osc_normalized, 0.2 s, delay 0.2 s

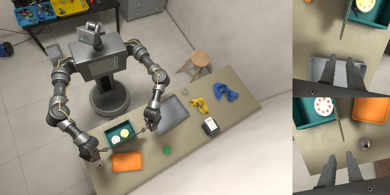R 669 -263 223, 1 9 -100, 100 2 1, 20. L 649 142 224, 1 -8 -100, -100 -8 -1, 20. Base. Camera 741 -94 1367, -25 26 -93, 42 90 14

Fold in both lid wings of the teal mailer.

[0.000, 0.002, -0.004, 0.000, 0.000, 0.000, 0.63, 0.005, 0.002, 0.001, 0.008, 0.001, -0.002, 0.63, 0.000, 0.000, 0.000]
